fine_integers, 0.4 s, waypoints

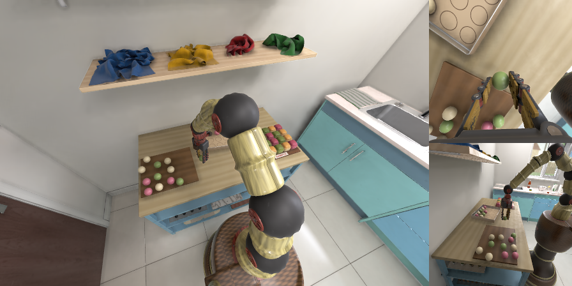R 581 92 950, -2 1 -100, -83 -55 1, 42. Base. Camera 52 170 1742, 61 -19 -77, -29 -96 0
58057,9231,94974,27672,-14843,-280,4233,0,0,0

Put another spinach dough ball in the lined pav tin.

69701,-2514,94929,27660,-14834,-136,4206,-6,-1,-2
